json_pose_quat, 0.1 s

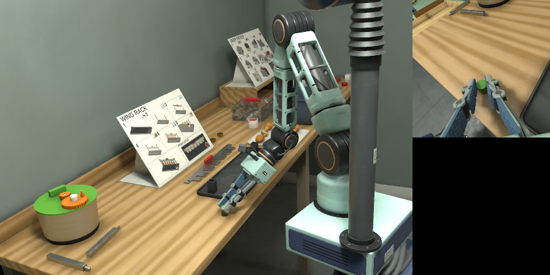R 400 48 36, 35 68 -64, 89 -45 0, 20. Base. Camera -450 952 714, 67 -66 -34, -73 -68 -9
{"arm": {"position": [0.400, 0.048, 0.036], "rotation": [0.221, -0.773, -0.474, -0.360], "gripper": 0.020}, "base": [0.000, 0.000, 0.000]}

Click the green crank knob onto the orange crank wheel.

{"arm": {"position": [0.400, 0.048, 0.039], "gripper": 0.000}}
